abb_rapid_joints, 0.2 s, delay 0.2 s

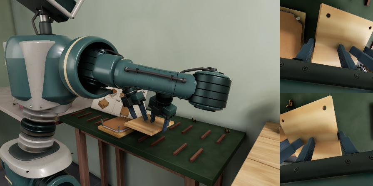R joints 62 76 -78 130 -103 62 59, 361 -231 84, 18 31 -93, -6 -94 -32, 59. L joints 61 6 -78 102 -125 85 88, 369 -121 84, 14 -32 -94, -6 -95 32, 59. Torso joints 407. Base. Camera -314 -694 434, 74 62 -25, 64 -77 -2
T_ROB_R: MoveAbsJ [62.1,75.8,-77.9,130.0,-102.7,62.2,59.2], vmax, fine, tool0;
T_ROB_R: g_MoveTo 59.3;
T_ROB_L: MoveAbsJ [61.5,5.7,-78.0,102.4,-124.7,84.8,87.8], vmax, fine, tool0;
T_ROB_L: g_MoveTo 58.9;
Set_torso [406.7];
Set_base [0.0,0.0,0.0];

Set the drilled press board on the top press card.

T_ROB_R: MoveAbsJ [64.6,59.8,-79.6,132.6,-111.3,68.4,77.4], vmax, fine, tool0;
T_ROB_R: g_MoveTo 58.2;
T_ROB_L: MoveAbsJ [59.8,20.9,-74.9,116.3,-121.7,84.8,85.9], vmax, fine, tool0;
T_ROB_L: g_MoveTo 57.8;
